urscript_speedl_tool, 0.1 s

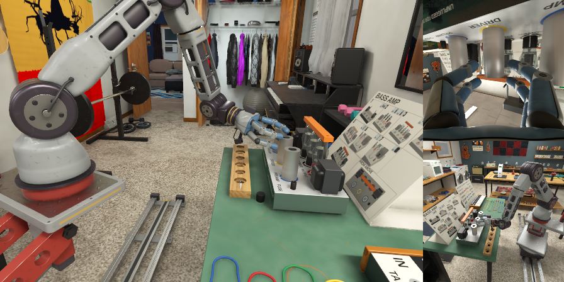R 214 252 736, 81 29 -50, 52 0 85, 50, tips 18 -33 146, 18 33 146, -18 32 147, -18 -33 147. Camera 391, 0 34 94, 100 -1 0

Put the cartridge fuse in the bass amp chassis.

speedl(in_tool([0.006, -0.083, -0.081, 0.21, 0.28, 0.36]), a=5)
rq_move(187)
set_thumb([0.000, 0.033, -0.004])
set_index([0.000, -0.033, 0.000])
set_middle([0.000, -0.039, 0.000])
set_ring([0.000, 0.033, 0.000])
